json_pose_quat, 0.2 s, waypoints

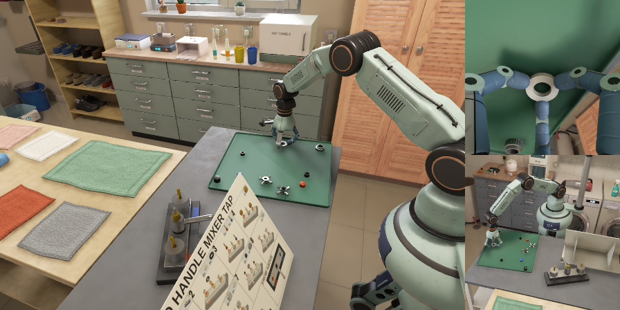R 481 -378 6, 0 1 -100, -6 -100 -1, 33, tips 0 -26 132, 21 12 132, -21 12 131. Base. Camera 262 685 738, 32 -75 -59, -93 -36 -5
{"arm": {"position": [0.481, -0.378, 0.006], "rotation": [0.003, -1.000, 0.030, -0.002], "gripper": 0.033, "thumb": [0.000, -0.026, 0.132], "index": [0.021, 0.012, 0.132], "middle": [-0.021, 0.012, 0.131]}, "base": [0.000, 0.000, 0.000]}

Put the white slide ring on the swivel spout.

{"arm": {"position": [0.487, -0.359, 0.025], "rotation": [0.003, -1.000, 0.017, -0.002], "gripper": 0.018, "thumb": [0.000, -0.019, 0.129], "index": [0.010, 0.005, 0.125], "middle": [-0.010, 0.007, 0.125]}}
